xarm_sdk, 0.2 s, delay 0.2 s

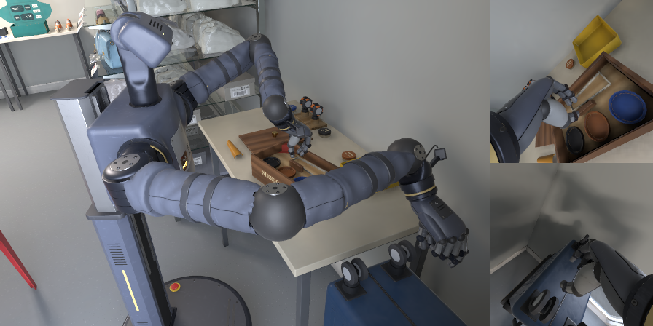R 700 -281 147, 0 0 -100, 60 -80 0, 30, tips 15 16 124, 15 78 126, 6 44 74, -10 40 66, -22 39 60. L 446 186 122, -13 15 -98, -83 -55 3, 17, tips 15 -31 124, 23 -63 125, 6 -63 126, -10 -40 66, -21 -40 59. Base. Camera 352 -819 727, -7 84 -53, 100 4 -6
right.set_servo_cartesian([699.6, -280.7, 146.9, 179.9, -0.1, 36.5])
right.set_gripper_position(266)
right.move_thumb(14.9, 15.9, 124.3)
right.move_index(15.3, 78.0, 125.7)
right.move_middle(6.1, 43.7, 74.1)
right.move_ring(-9.9, 39.9, 66.0)
right.move_little(-21.5, 38.7, 59.9)
left.set_servo_cartesian([446.1, 185.7, 122.4, 178.4, 11.5, -56.9])
left.set_gripper_position(146)
left.move_thumb(14.8, -31.5, 124.1)
left.move_index(23.4, -62.9, 125.3)
left.move_middle(6.1, -63.2, 125.6)
left.move_ring(-10.3, -40.3, 65.8)
left.move_little(-21.4, -39.8, 58.6)
base.move(0.0, 0.0, 0.0)

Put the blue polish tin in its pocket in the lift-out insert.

right.set_servo_cartesian([700.1, -280.5, 146.8, 179.9, -0.1, 36.5])
right.set_gripper_position(269)
right.move_thumb(15.0, 16.3, 124.3)
right.move_middle(6.1, 43.8, 74.2)
right.move_ring(-9.9, 40.0, 66.1)
right.move_little(-21.3, 38.7, 59.9)
left.set_servo_cartesian([446.3, 185.9, 123.7, 178.4, 11.7, -56.8])
left.set_gripper_position(163)
left.move_thumb(14.8, -29.4, 125.1)
left.move_index(23.5, -65.9, 126.3)
left.move_middle(6.1, -62.2, 124.6)
left.move_little(-21.4, -38.8, 59.5)
